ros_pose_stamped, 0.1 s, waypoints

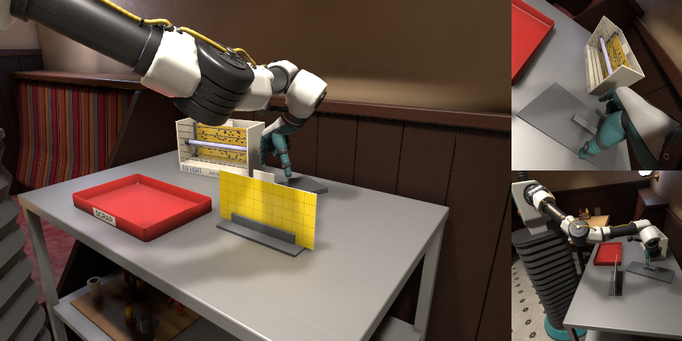R 427 -597 79, 1 0 -100, 89 45 0, 70, tips 15 -11 123, 15 104 124, 6 44 74, -10 40 66, -22 39 60. Base. Camera -445 -490 367, 94 -6 -32, -7 -100 -2
pose: {position: {x: 0.4265, y: -0.5970, z: 0.0788}, orientation: {x: 0.522, y: 0.853, z: 0.000, w: 0.004}}
gripper: {position: 0.0700}
thumb: {thumb_x: 0.0146, thumb_y: -0.0110, thumb_z: 0.1233}
index: {index_x: 0.0153, index_y: 0.1040, index_z: 0.1241}
middle: {middle_x: 0.0062, middle_y: 0.0439, middle_z: 0.0740}
ring: {ring_x: -0.0100, ring_y: 0.0399, ring_z: 0.0661}
little: {little_x: -0.0216, little_y: 0.0386, little_z: 0.0597}
base: {forward: 0.0000, left: 0.0000, turn_left: 0.000}

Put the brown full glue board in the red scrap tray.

pose: {position: {x: 0.4349, y: -0.5930, z: 0.1398}, orientation: {x: 0.483, y: 0.873, z: -0.014, w: 0.063}}
gripper: {position: 0.0453}
thumb: {thumb_x: 0.0147, thumb_y: 0.0060, thumb_z: 0.1241}
index: {index_x: 0.0148, index_y: 0.0856, index_z: 0.1254}
middle: {middle_x: 0.0061, middle_y: 0.0439, middle_z: 0.0739}
ring: {ring_x: -0.0101, ring_y: 0.0398, ring_z: 0.0660}
little: {little_x: -0.0214, little_y: 0.0386, little_z: 0.0598}
